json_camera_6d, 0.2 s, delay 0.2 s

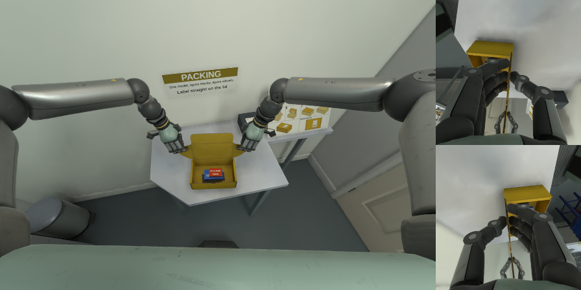R 117 6 733, -32 63 71, 5 76 -65, 0, tips 0 -10 145, 23 6 147, 0 7 146, -23 6 147. L -167 13 724, 32 62 72, 0 -76 65, 0, tips 0 10 144, 23 -7 146, 0 -6 146, -23 -6 146. Base. Head 1 53. Camera 1564, 0 -60 -80
{"right": {"position": [0.117, 0.006, 0.733], "rotation": [0.946, 0.171, 0.276, 0.053, 0.757, -0.651], "gripper": 0.000, "thumb": [0.000, -0.010, 0.145], "index": [0.023, 0.006, 0.147], "middle": [0.000, 0.007, 0.146], "ring": [-0.023, 0.006, 0.147]}, "left": {"position": [-0.167, 0.013, 0.724], "rotation": [-0.949, 0.206, 0.240, 0.001, -0.756, 0.654], "gripper": 0.000, "thumb": [0.000, 0.010, 0.144], "index": [0.023, -0.007, 0.146], "middle": [0.000, -0.006, 0.146], "ring": [-0.023, -0.006, 0.146]}, "base": [0.000, 0.000, 0.000], "head": [0.021, 0.920]}

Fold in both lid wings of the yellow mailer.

{"right": {"position": [0.115, 0.018, 0.724], "rotation": [0.900, 0.427, 0.088, -0.265, 0.694, -0.669], "gripper": 0.000, "thumb": [0.000, -0.001, 0.141], "index": [0.023, 0.002, 0.145], "middle": [0.000, 0.002, 0.145], "ring": [-0.023, 0.001, 0.145]}, "left": {"position": [-0.162, 0.024, 0.716], "rotation": [-0.883, 0.466, 0.052, -0.322, -0.684, 0.655], "gripper": 0.000, "thumb": [0.000, 0.003, 0.141], "index": [0.023, -0.004, 0.145], "middle": [0.000, -0.002, 0.144], "ring": [-0.023, -0.003, 0.145]}, "base": [0.000, 0.000, 0.000], "head": [0.021, 0.920]}
